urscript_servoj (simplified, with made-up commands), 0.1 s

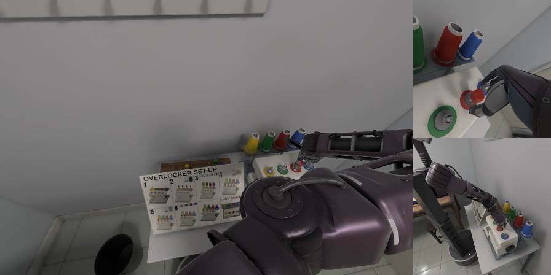R joints 63 132 -111 119 39 -54 119, 60 -585 253, 1 0 -100, -21 -98 0, 35, tips 12 6 104, 13 72 106, 6 36 60, -8 34 51, -18 34 47. Torso joints 769. Base. Head -45 46. Camera 105 -61 751, 49 -49 -72, -71 -71 0
servoj([1.0924, 2.3112, -1.9341, 2.0819, 0.6749, -0.9387, 2.0779])
rq_move(144)
set_thumb([0.012, 0.006, 0.104])
set_index([0.013, 0.072, 0.106])
set_middle([0.006, 0.036, 0.060])
set_ring([-0.008, 0.034, 0.051])
set_little([-0.018, 0.034, 0.047])
set_torso([0.769])
set_base([0.000, 0.000, 0.0000])
set_head([-0.7847, 0.8036])

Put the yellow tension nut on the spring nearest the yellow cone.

servoj([1.0372, 2.3341, -1.8070, 2.1624, 0.7376, -0.9831, 2.0284])
rq_move(146)
set_thumb([0.012, 0.007, 0.104])
set_index([0.013, 0.071, 0.106])
set_middle([0.006, 0.037, 0.061])
set_ring([-0.008, 0.033, 0.053])
set_base([0.000, 0.000, 0.0001])
set_head([-0.7822, 0.8040])
